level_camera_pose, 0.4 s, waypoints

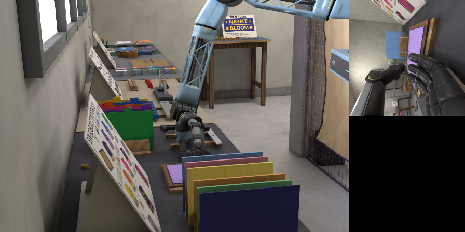R 62 466 1359, 14 20 -97, -4 98 19, 5, tips 0 -15 175, 30 13 177, 0 13 177, -30 13 177. Camera 526, -1 26 97, 100 2 0
R515617590514520403496598519005t500500500i500500500m500500500r500500500

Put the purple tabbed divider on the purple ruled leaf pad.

R505584610512561422490579560006t500499501i500501501m500501500r500502501
